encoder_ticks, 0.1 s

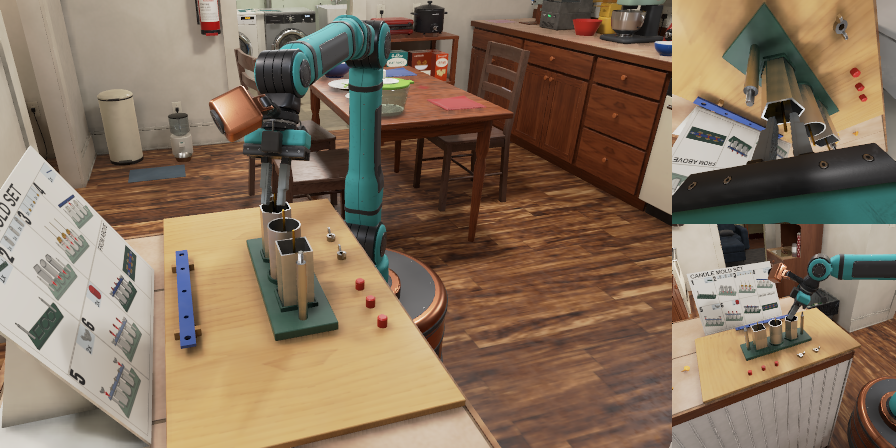R joints 20 -5 97 5 60 -9, 673 -203 147, 46 -9 -88, 21 98 1, 18. Base. Camera 1549 -106 537, -89 1 -45, 2 100 -1
2273,1987,3157,2104,2733,1944,18,0,0,2048

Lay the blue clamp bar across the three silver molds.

2273,1987,3154,2103,2736,1945,18,0,0,2048
